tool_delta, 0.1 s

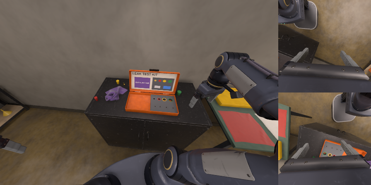R 326 379 310, 0 100 0, -96 0 -28, 110. L -480 380 76, 0 100 0, -96 0 -28, 110. Base. Camera 650, 0 70 71, 100 0 0

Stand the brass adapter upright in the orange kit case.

R501500500 L501500500 B510497476
